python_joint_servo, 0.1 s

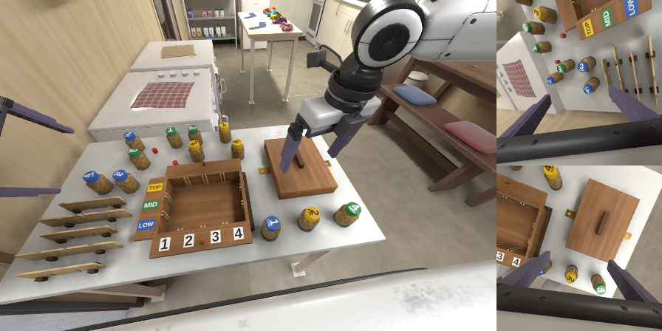R joints 121 51 -109 122 104 -82 55, 397 -199 188, 11 2 -99, 21 -98 0, 128. L joints 129 85 -114 127 79 -78 -57, 456 376 215, 51 3 -86, -85 17 -50, 128. Torso joints 377. Base. Head -8 51. Camera 145 -11 501, 63 -9 -77, -14 -99 0
right.servo_j([2.111, 0.896, -1.902, 2.122, 1.815, -1.425, 0.959])
right.gripper.move(0.128)
left.servo_j([2.244, 1.486, -1.993, 2.208, 1.379, -1.354, -0.999])
left.gripper.move(0.128)
torso.move(0.377)
base.move(0.000, 0.000, 0.000)
head.move(-0.144, 0.886)

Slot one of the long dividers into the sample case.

right.servo_j([2.111, 0.895, -1.902, 2.122, 1.815, -1.426, 0.960])
left.servo_j([2.231, 1.529, -1.968, 2.182, 1.502, -1.527, -1.009])
